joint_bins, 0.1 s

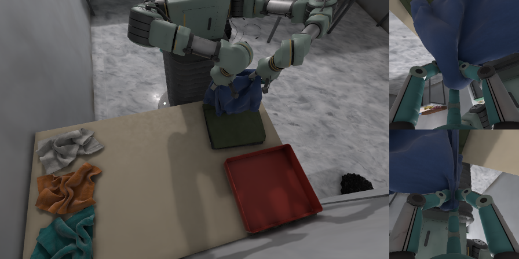R joints 121 10 -112 85 -72 108 -43, 409 -12 272, -39 0 -92, -29 -95 12, 4, tips 0 -13 145, 8 2 145, -8 3 146. L joints 114 31 -103 91 -95 128 -75, 426 164 271, -40 0 -92, 2 -100 -1, 6, tips 0 9 146, 8 -10 144, -9 -5 146. Torso joints 307. Base. Camera 886 -274 897, -41 16 -90, 28 96 5

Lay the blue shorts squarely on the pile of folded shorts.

127 128 128 128 129 129 128 46 128 128 128 128 128 128 128 128 128 127 128 127 127 129 129 126 44 128 128 128 128 128 128 128 128 128 128 128 128 128
